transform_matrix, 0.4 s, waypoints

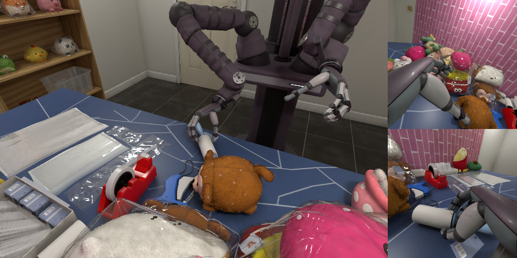R 593 -160 34, 57 20 -80, 57 -80 20, 49, tips 16 8 140, 22 71 141, 5 73 141, -12 64 136, -27 66 121. L 594 144 266, 71 -49 -50, -63 -76 -15, 114, tips 15 24 137, 21 -109 141, 4 -109 141, -13 -110 136, -28 -111 118. Camera 1198 114 559, -72 -38 -58, -46 89 -1
right matrix: 0.595 0.571 0.566 0.593 0.572 -0.795 0.201 -0.160 0.565 0.205 -0.800 0.034; gripper: 0.049; thumb: 0.016 0.008 0.140; index: 0.022 0.071 0.141; middle: 0.005 0.073 0.141; ring: -0.012 0.064 0.136; little: -0.027 0.066 0.121
left matrix: 0.310 -0.631 0.711 0.594 -0.425 -0.761 -0.490 0.144 0.851 -0.150 -0.504 0.266; gripper: 0.114; thumb: 0.015 0.024 0.137; index: 0.021 -0.109 0.141; middle: 0.004 -0.109 0.141; ring: -0.013 -0.110 0.136; little: -0.028 -0.111 0.118

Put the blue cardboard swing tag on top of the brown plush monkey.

right matrix: 0.474 0.631 0.615 0.559 0.659 -0.717 0.228 -0.165 0.585 0.297 -0.755 0.095; gripper: 0.068; thumb: 0.015 0.001 0.140; index: 0.022 0.083 0.140; middle: 0.003 0.083 0.141; ring: -0.012 0.084 0.136; little: -0.027 0.085 0.121
left matrix: 0.153 -0.815 0.559 0.591 -0.706 -0.486 -0.515 0.075 0.692 -0.316 -0.649 0.220
